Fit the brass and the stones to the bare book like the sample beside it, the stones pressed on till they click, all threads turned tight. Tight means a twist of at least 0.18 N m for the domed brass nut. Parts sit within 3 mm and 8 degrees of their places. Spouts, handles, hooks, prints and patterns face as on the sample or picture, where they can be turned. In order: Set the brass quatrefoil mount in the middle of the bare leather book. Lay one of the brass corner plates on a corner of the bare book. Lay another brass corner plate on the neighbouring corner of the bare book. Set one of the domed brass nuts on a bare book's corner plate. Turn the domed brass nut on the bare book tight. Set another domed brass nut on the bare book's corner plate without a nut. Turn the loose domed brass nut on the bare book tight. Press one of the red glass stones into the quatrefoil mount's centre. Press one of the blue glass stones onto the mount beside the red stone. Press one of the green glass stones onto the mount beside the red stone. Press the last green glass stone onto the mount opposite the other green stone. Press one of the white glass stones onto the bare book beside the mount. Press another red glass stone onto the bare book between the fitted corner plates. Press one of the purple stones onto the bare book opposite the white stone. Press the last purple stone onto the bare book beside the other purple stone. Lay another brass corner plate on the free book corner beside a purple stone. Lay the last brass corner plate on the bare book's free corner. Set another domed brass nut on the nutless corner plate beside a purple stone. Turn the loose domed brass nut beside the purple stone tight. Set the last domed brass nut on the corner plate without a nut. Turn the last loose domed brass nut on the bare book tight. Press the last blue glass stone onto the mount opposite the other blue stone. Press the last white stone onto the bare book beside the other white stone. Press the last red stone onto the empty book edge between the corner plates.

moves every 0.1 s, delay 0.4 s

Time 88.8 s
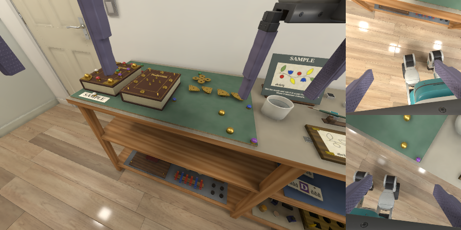C541 R554543309500600500600500500128e607489257 L460525296500600500600500500128e403481254 E500542

hold
R500498500 L500498500
R500492500e500492500 L500492500e500492500
R500485500e500484500 L500485500e500484500
R500479500e500480500 L500479500e500480500
R500475500e499479500 L500475500e502479500
R500476500e499479500 L500476500e501479500
R500478500e500479500 L500479500e500480500
R500480500e500480500 L500480500e500480500
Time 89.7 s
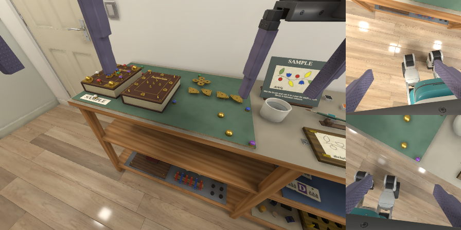C541 R554543309500600500600500500128e606489257 L460524296500600500600500500128e403481254 E500542

R500481500e500480500 L500481500e500480500
R500481500e500480500 L500481500e500480500
R500481500e500480500 L500481500e500480500
R500481500e500480500 L500481500e500480500
R500481500e500480500 L500481500e499480500
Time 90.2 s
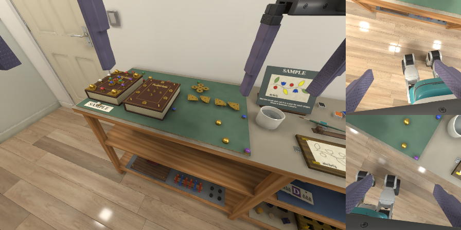C541 R554542308500600500600500500128e606488256 L460523296500600500600500500128e404480253 E500542

R500485500e501481500 L500485500e498481500
R500492500e502487501 L500492500e498487500
hold
hold
R500499500
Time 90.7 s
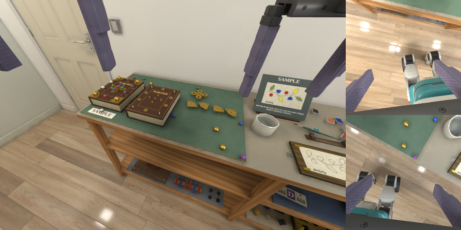C541 R554543308500600500600500500128e606488256 L460524296500600500600500500128e403481253 E500542

hold
L500499500
B500500503
B500500514
B500500528
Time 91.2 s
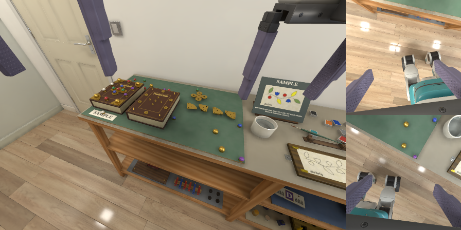C541 R554543308500600500600500500128e607489257 L460525296500600500600500500128e403481254 E500542

B500500542
R498500501 B500500553
L499500499 B500500563
B500500569
B500500571
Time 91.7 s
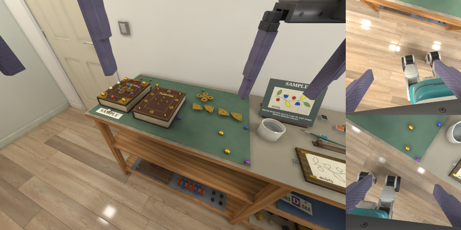C541 R554543308500600500600500500128e607489255 L460525296500600500600500500128e404481255 E500542

B500500570
L500499500 B500500566
B500500559
L500500500 B500500549
B500500538
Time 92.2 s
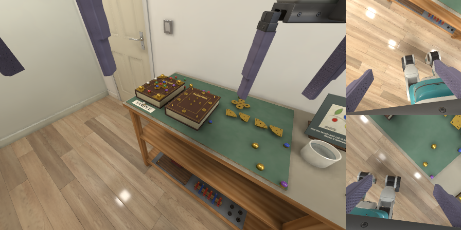C541 R553543309500600500600500500128e607489254 L460525296500600500600500500128e404481256 E500542

R501500499 B500500524
L501500500 B501500509
R502500500 B507500501
L502500501 B518500499
B531500500
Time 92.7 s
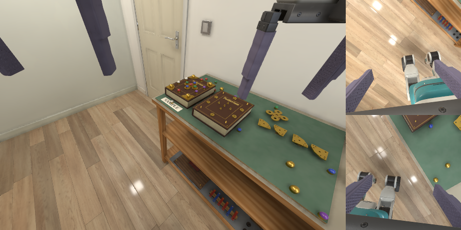C541 R554543309500600500600500500128e607489257 L460525296500600500600500500128e403481253 E500542

B543500500
B552500500
R500500501 B558500500
B562500501
B562500501
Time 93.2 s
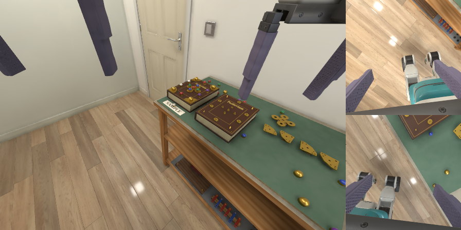C541 R554543309500600500600500500128e607489257 L461525296500600500600500500128e403481254 E500542

B558500500
B552500500
B544500500
B534500500
B522500500
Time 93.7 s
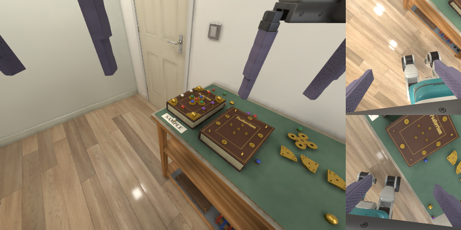C542 R554543309500600500600500500128e607489256 L461525296500600500600500500128e403481253 E500542

B509500500
B501500497
B499500491
B500500484
B500500477
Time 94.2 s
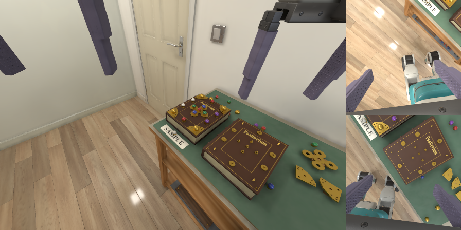C542 R554543308500600500600500500128e607489256 L461525296500600500600500500128e403481253 E500542

B500500471
B500500465
R501500499 B501500458
B501500452
B500500447
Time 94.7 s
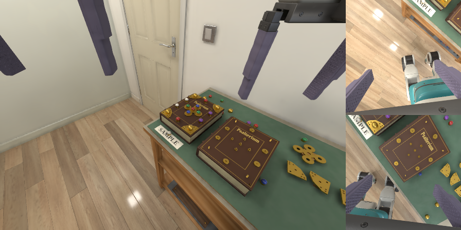C541 R554543309500600500600500500128e607489257 L461525296500600500600500500128e403481254 E500542

B500500442
B500500437
L501500501 B500500432
B500500428
B500500425
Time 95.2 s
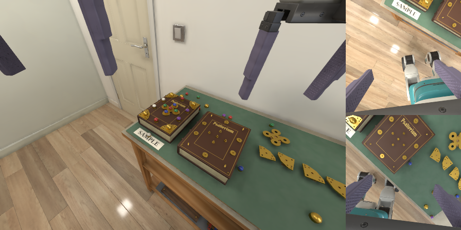C541 R554543308500600500600500500128e607489257 L461525296500600500600500500128e403481254 E500542

B500500423
B500500421
B500500419
B500500418
B500500417
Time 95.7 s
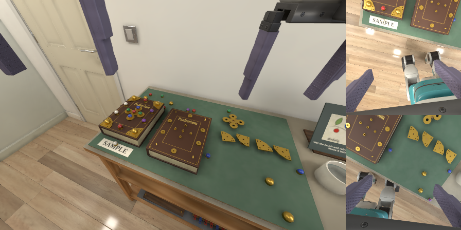C541 R554543308500600500600500500128e607489256 L461525296500600500600500500128e404481254 E500542

B500500417
B500500418
B500500419
B500500421
B500500423
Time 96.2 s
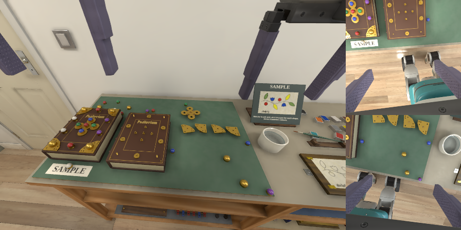C541 R554543308500600500600500500128e607489256 L461525296500600500600500500128e404481254 E500542

B500500426
B500500430
B500500434
B500500437
B500500442
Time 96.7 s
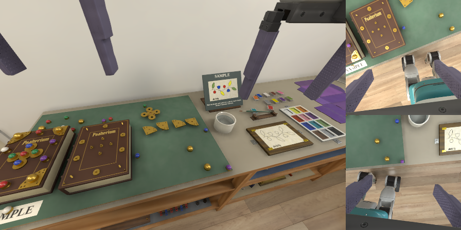C541 R554543308500600500600500500128e606489259 L461525296500600500600500500128e402481251 E500542

B500500448
B500500453
B500500459
B500500465
L499500499 B500500472
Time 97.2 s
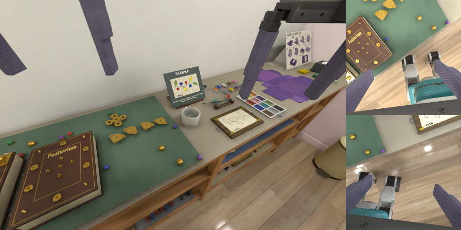C541 R554543308500600500600500500128e607489256 L461525296500600500600500500128e403481254 E500542

R499500500 B500500478
B500500485
L499500500 B500500492
hold
hold
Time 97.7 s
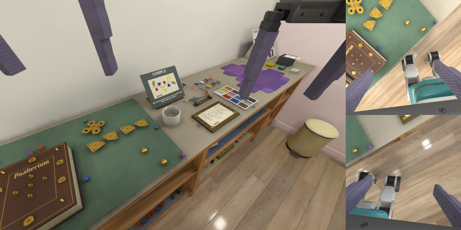C541 R554543308500600500600500500128e607489257 L461525296500600500600500500128e403481253 E500542

hold
hold
E501500
E517503
E545507
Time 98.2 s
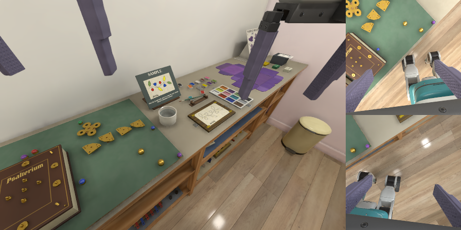C541 R554543308500600500600500500128e607489257 L460525296500600500600500500128e403481254 E500542

E574512
E590515
E585514
E560509
hold
hold
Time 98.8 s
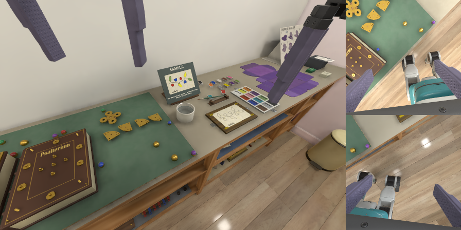C544 R572543292500600500597500474128e610488229 L479524305500600500597500474128e412480278 E515544

hold
hold
hold
hold
R501501498 L497511509500500500464
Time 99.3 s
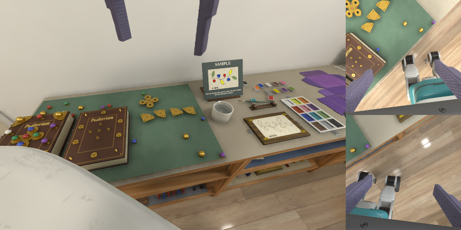C546 R584542276500600500589500455128e607487206 L495523308500600500589500455128e424479295 E527546

R502502495500501500500 L493524520
R504504492500502500500e508508493 L489535533
R505505489500502500500e512513492 L486540542
R507507487500502500500 L485542547
R507507485500502500500 L484541549e490521517
R507506485500503500500 L484540549e492520515
R507506485499503500500 L484540549e495521515
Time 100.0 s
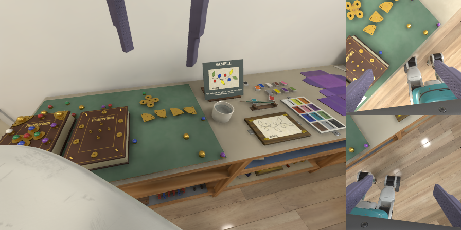C546 R585543273500600500588500453128e611491203 L491535318500600500589500455109e420487302 E527546

R507507486499503500500 L483541550e497522515
R506507486500503500500e509513489 L484541549e498528518
R506507485500502500500e511517490 L484540549
R507507485499502500500e509516490 L484540549
R507506486499503500500e506512488 L484540550e508527517
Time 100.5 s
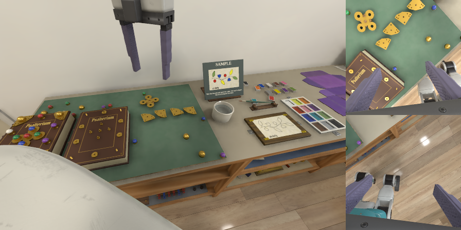C546 R588546266500600500586500449128e614495197 L483556343500600499589500455092e416497310 E527546

R507506486500503500500 L485541549e511530518
R507506486500502500500 L486545545e514527516
R507507485500502500500 L488549539e515525513
R507507486499503500500 L492554528e513526511
R506506487499503500500 L496555517e510525509
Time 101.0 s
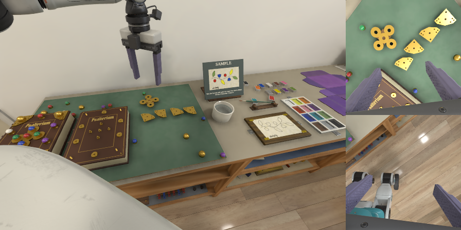C546 R592550258500600500583500444128e619503189 L473581372500600499589500455092e420515322 E527546

R504504490e505514494 L499542508
R503502494e505512498 L501526503
R502501497500501500500 L502512501501501500500
hold
hold
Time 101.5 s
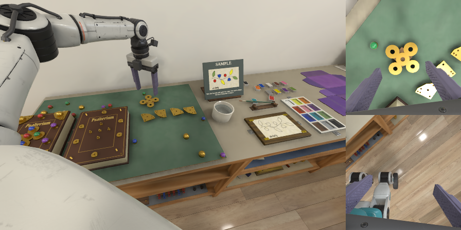C546 R596554250500600500581500441128e622511183 L467609387500600499589500455092e426528327 E527546

L500499500
R500500500 L500501500
L501505500
L502509499501499499500
L501512500
L500512500500500500500
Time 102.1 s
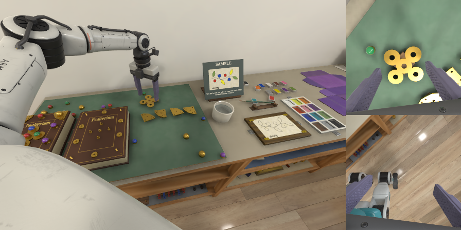C546 R597554249500600500580500440128e622512183 L468614388500600500589500454092e426529327 E527546

L500509500
L500506500
L500503500
hold
hold
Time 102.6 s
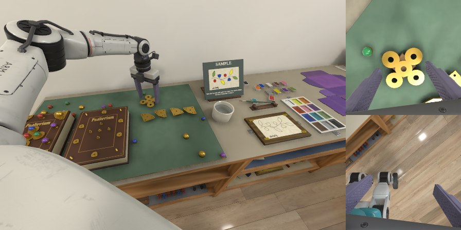C546 R597554249500600500580500440128e622512183 L468618388500600501589500455092e426532328 E527546

L500500499500500500460
L500500499500500500460
L500500500500500500460
hold
L500500500500500500460
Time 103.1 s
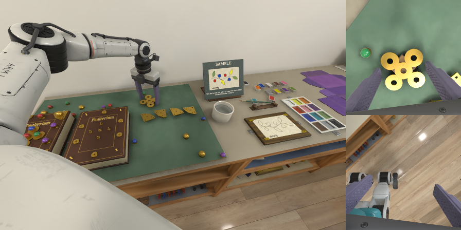C546 R597554249500600500580500440128e622512183 L468620388500600501589500455092e427532328 E527546

L500500500500500500490
L500500500500500500490
L500500500500500500490
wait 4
L498492497
L494481492
L487469481500501500500
L480462470499502500500
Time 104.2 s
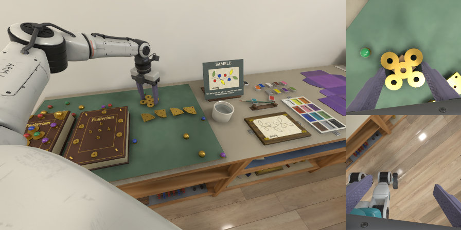C546 R597554249500600500580500440128e622512183 L468620388500600501589500454075e426532328 E527546

L474465461499502500500
L470473456499502500500
L467485452499502500500
L466494450499502500500
L465499448498502500500
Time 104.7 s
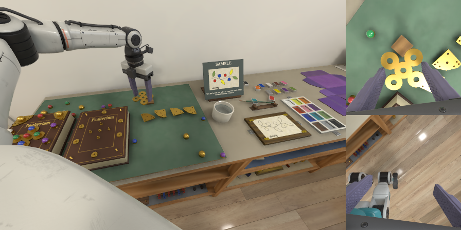C546 R597554249500600500580500440128e622512183 L460605375500600501588500452075e409525320 E527546

L465500448498503501500
L466500449499503501500
L468500451499502500500
L473501459498502500500
L479503470
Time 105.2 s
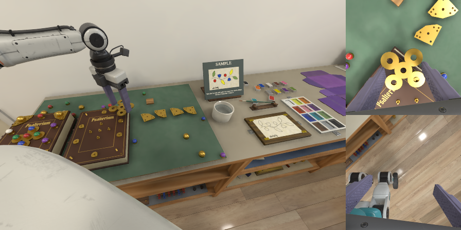C546 R597554249500600500580500440128e622512183 L441601348500600501586500448075e383535300 E527546

L488506483499501501500
L495508493
L499506498e500506498
Le501505500
hold
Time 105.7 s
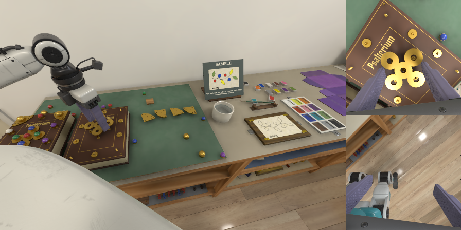C546 R597554249500600500580500440128e622512183 L429602329500600500584500446075e372549281 E527546

hold
hold
L500502499
L500504498
L500505499
L501504500
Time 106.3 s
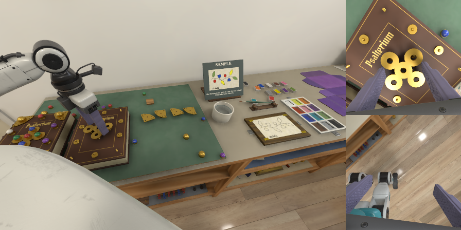C546 R597555249500600500580500440128e622512183 L429604329500600500584500446075e373551280 E527546

L500504500
L500504500
L500504500
L500504500
hold
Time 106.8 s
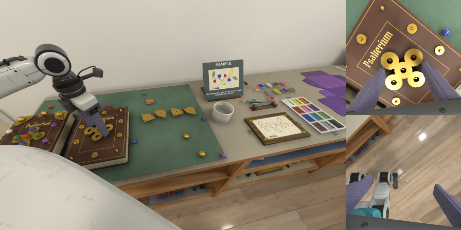C546 R597555249500600500580500440128e622512183 L429606328500600500584500446075e372551280 E527546

hold
hold
L500500500500500500514
hold
hold
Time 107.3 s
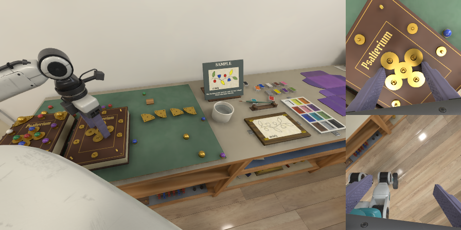C546 R597555249500600500580500440128e622512183 L429608328500600500584500446075e372552279 E527546

hold
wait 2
L508493503500502500500
L517486507500504500500
L531484514500507500500
L544486519500510500477
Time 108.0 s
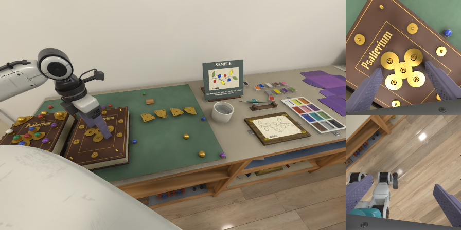C546 R597555249500600500580500440128e622512183 L429608328500600500584500446089e372552279 E527546

L552492522500512500500
L556497524500513500500
L557500524500514500500
L557500524500514499500
L556500525501513498500
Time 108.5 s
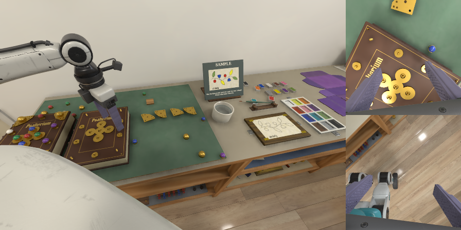C546 R597555249500600500580500440128e622512183 L447602336500600500575500433089e382535299 E527546

L556500525501513499500
L556500525501513499500
L557500525501513499500
L556500525501513499500
L556501524500514499500e560503511
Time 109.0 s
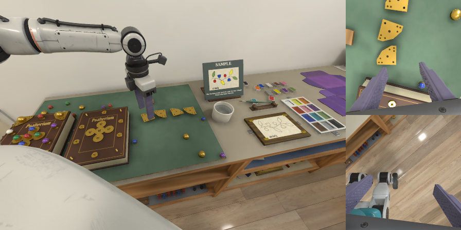C546 R597555249500600500580500440128e622512183 L478602350499600499555500417066e411523321 E527546

L556502525501514499500e562506506
L553505525501512499500e562512502
L544517520501510499500
L532528515501508499500
L517528510
